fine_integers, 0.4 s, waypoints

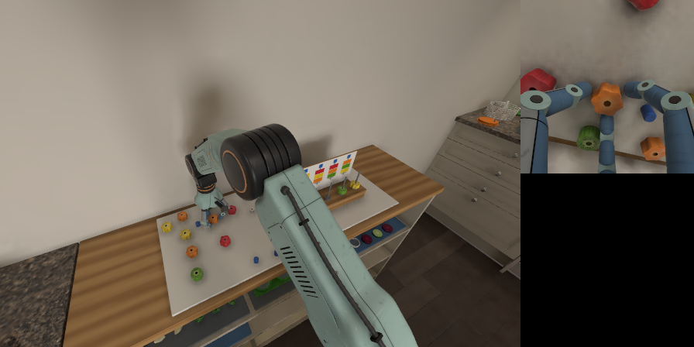R 587 93 25, -1 0 -100, 18 98 0, 42, tips 0 -29 147, 25 15 147, -25 14 146. Base. Head -27 39. Camera 46 171 662, 69 -35 -63, -45 -89 0
58737,9315,2478,-2853,-31228,-47,4223,0,-2918,14662,2523,1501,14669,-2522,1394,14614,0,0,0,-4715,6877

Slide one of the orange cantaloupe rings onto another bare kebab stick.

58739,9317,2419,-2855,-31242,-52,3316,0,-2418,14662,2123,1201,14669,-2122,1294,14714,-3,8,0,-4708,6881
